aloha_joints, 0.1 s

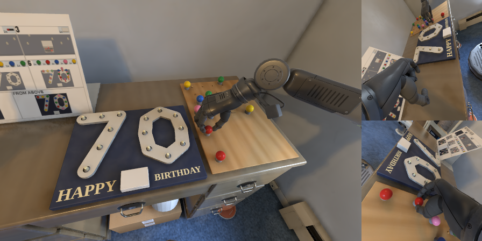R joints 114 67 -94 111 114 -60 -35, 483 -213 41, 0 0 -100, 27 96 0, 19, tips 15 29 124, 24 63 126, 6 64 125, -9 40 61, -20 39 55. L joints 99 82 -55 108 118 -85 -31, 440 343 153, 0 0 -100, -47 88 0, 32, tips 16 -15 108, 16 -79 109, 6 -44 74, -10 -40 66, -21 -39 59. Torso joints 110. Base. Head -15 33. Camera 223 -23 410, 62 -22 -75, -25 -97 8
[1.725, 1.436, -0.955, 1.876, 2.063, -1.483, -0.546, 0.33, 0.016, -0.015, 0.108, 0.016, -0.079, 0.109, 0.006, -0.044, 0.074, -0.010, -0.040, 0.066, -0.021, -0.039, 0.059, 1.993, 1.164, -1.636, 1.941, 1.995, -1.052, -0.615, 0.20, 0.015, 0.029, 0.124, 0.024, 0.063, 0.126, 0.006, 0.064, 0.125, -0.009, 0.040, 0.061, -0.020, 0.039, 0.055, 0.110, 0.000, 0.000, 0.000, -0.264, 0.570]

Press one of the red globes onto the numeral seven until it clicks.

[1.725, 1.437, -0.955, 1.877, 2.064, -1.482, -0.546, 0.33, 0.016, -0.014, 0.109, 0.016, -0.080, 0.109, 0.006, -0.044, 0.074, -0.010, -0.040, 0.066, -0.021, -0.039, 0.059, 2.041, 1.124, -1.595, 1.923, 2.018, -1.108, -0.560, 0.05, 0.017, 0.047, 0.119, 0.023, 0.054, 0.122, 0.006, 0.057, 0.123, -0.010, 0.040, 0.059, -0.020, 0.039, 0.054, 0.110, 0.000, 0.000, 0.000, -0.263, 0.568]
